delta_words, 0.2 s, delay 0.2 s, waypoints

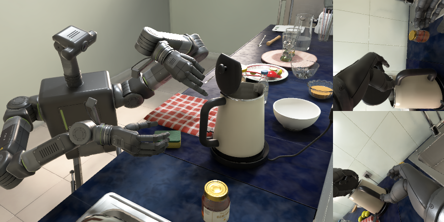R -46 464 702, 89 8 45, 45 0 -89, 61, tips 15 9 124, 21 85 126, 4 85 125, -12 85 122, -28 88 109. L 82 383 788, 71 70 3, -22 19 96, 30, tips 15 -16 124, 15 -78 126, 6 -43 74, -10 -40 66, -22 -39 60. Camera 654, -3 50 87, 100 5 0

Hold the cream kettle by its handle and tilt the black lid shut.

R right 72 down 9 away 43 tipaway 1 cw 1 tipright 2 close 1t500500500i500499500m500500500r500500500l500500500 L right 25 up 68 away 6 tipnear 6 ccw 6 tipleft 8 close 1t500500500i500500499m500500501r499500500l500501500
